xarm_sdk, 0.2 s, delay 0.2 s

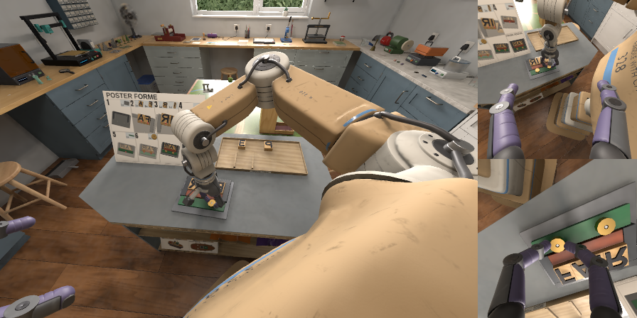R 344 -164 35, 0 0 -100, 97 23 0, 20, tips 0 -18 146, 0 18 147. L 262 88 346, 13 -77 -63, -95 -28 16, 126, tips 0 75 146, 0 -74 147. Base. Head -42 47. Camera 80 -53 547, 51 -46 -73, -67 -74 0
right.set_servo_cartesian([344.2, -163.9, 35.3, 179.9, 0.1, 103.2])
right.set_gripper_position(136)
right.move_thumb(0.0, -18.5, 145.9)
right.move_index(0.0, 18.3, 146.5)
left.set_servo_cartesian([262.0, 87.8, 346.2, 166.0, -49.5, -62.6])
left.set_gripper_position(850)
left.move_thumb(0.0, 74.6, 146.0)
left.move_index(0.0, -74.1, 146.5)
base.move(0.0, 0.0, 0.0)
head.move(-42.0, 46.8)

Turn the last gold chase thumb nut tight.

right.set_servo_cartesian([344.1, -164.7, 37.1, 179.9, 0.1, 111.6])
right.set_gripper_position(126)
right.move_thumb(0.0, -19.0, 145.9)
right.move_index(0.0, 19.0, 146.5)
left.set_servo_cartesian([262.0, 88.1, 346.2, 166.1, -49.5, -62.7])
base.move(0.1, 0.1, 0.0)
